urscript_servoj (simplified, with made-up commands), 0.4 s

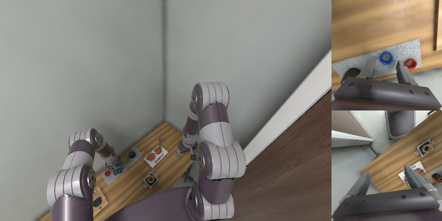R joints 15 20 29 123 0 8 -15, 322 -259 234, 0 0 -100, 0 100 0, 94. L joints -2 68 18 82 0 12 2, 458 175 45, -1 0 -100, 0 100 0, 56. Torso joints 890. Base. Camera 21 -27 949, 68 -23 -70, -33 -95 0
right: servoj([0.2634, 0.3426, 0.5098, 2.1428, 0.0060, 0.1460, -0.2696])
right: rq_move(0)
left: servoj([-0.0359, 1.1890, 0.3203, 1.4264, 0.0011, 0.2111, 0.0344])
left: rq_move(103)
set_torso([0.890])
set_base([0.000, 0.000, 0.0000])

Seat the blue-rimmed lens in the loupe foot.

right: servoj([0.2630, 0.3431, 0.5097, 2.1424, 0.0044, 0.1467, -0.2675])
left: servoj([-0.0336, 1.1918, 0.3239, 1.4261, 0.0141, 0.1979, 0.0194])
